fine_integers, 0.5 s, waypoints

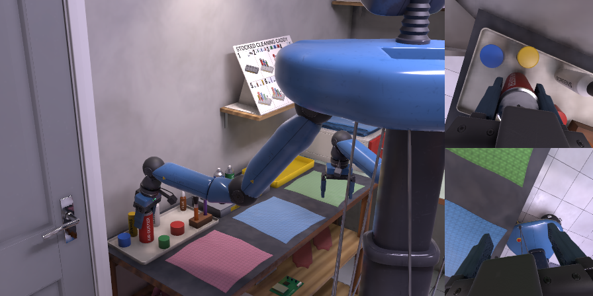R 527 69 92, 0 0 -100, 0 -100 0, 94. L 261 765 82, 10 24 -97, 92 -39 0, 53. Base. Camera -1204 334 938, 93 10 -36, 11 -99 0
52722,6930,9211,31410,-1,-6,9400,26114,76541,8183,-24871,-16467,-3289,5350,0,0,0

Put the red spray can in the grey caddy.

52713,6888,9223,31414,-1,-3,9400,26442,76243,13073,-24833,-16444,-3343,4353,-20,37,-9
